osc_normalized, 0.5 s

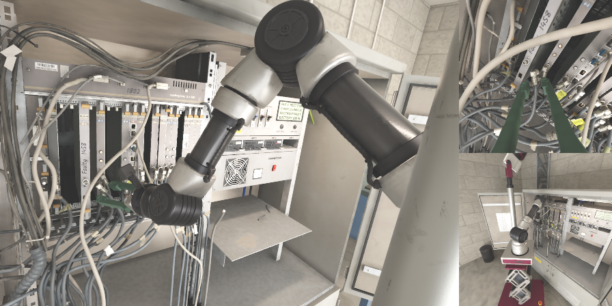R 309 645 1122, 47 84 -26, 75 -24 61, 26. Camera -212 284 1402, 96 13 -24, 16 -98 12

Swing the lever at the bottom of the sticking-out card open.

[-0.050, -0.087, 0.025, 0.000, 0.000, 0.000, 0.46]
